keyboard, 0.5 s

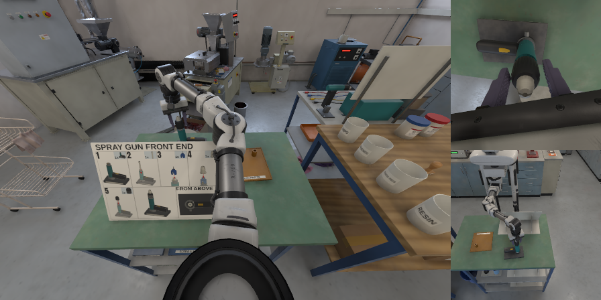R -224 426 610, 1 100 -2, -92 0 -40, 50. Base. Camera 593, 0 71 71, 100 0 0

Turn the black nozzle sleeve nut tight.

> x50
